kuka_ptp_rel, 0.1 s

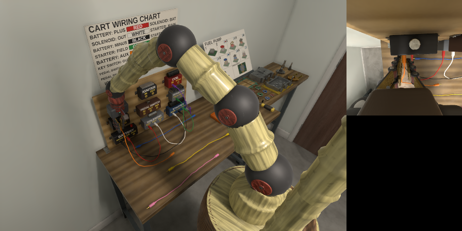R joints -2 38 11 86 -5 34 17, 747 15 1085, 20 -4 -98, -20 -98 0, 11. Torso joints 402. Camera 45 434 1833, 47 -59 -65, -78 -63 1

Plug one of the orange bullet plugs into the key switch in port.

PTP_REL {A1 -0.02, A2 -0.09, A3 0.03, A4 0.10, A5 -0.03, A6 -0.05, A7 0.05}
GRIP(26.4)
